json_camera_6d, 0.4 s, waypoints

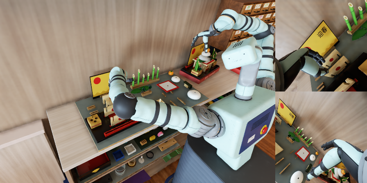R 348 -247 946, -5 78 62, -53 -55 65, 81, tips 13 -10 103, 18 89 104, 3 90 105. L -145 1 1010, -5 78 62, 53 55 -65, 18, tips 13 -24 105, 20 -54 105, 5 -55 105. Base. Camera 1584, 5 -78 -62
{"right": {"position": [0.348, -0.247, 0.946], "rotation": [-0.849, 0.295, -0.439, -0.527, -0.548, 0.650], "gripper": 0.081, "thumb": [0.013, -0.010, 0.103], "index": [0.018, 0.089, 0.104], "middle": [0.003, 0.090, 0.105]}, "left": {"position": [-0.145, 0.001, 1.010], "rotation": [0.849, -0.296, 0.439, 0.527, 0.552, -0.647], "gripper": 0.018, "thumb": [0.013, -0.024, 0.105], "index": [0.020, -0.054, 0.105], "middle": [0.005, -0.055, 0.105]}, "base": [0.000, 0.000, 0.000]}

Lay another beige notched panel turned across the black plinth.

{"right": {"position": [0.349, -0.247, 0.945], "rotation": [-0.848, 0.295, -0.439, -0.527, -0.547, 0.650], "gripper": 0.081, "thumb": [0.013, -0.010, 0.103], "index": [0.018, 0.089, 0.104], "middle": [0.003, 0.090, 0.105]}, "left": {"position": [-0.148, 0.029, 1.055], "rotation": [0.847, -0.295, 0.442, 0.528, 0.560, -0.638], "gripper": 0.018, "thumb": [0.013, -0.024, 0.105], "index": [0.020, -0.054, 0.105], "middle": [0.005, -0.055, 0.105]}, "base": [0.000, 0.000, -0.001]}
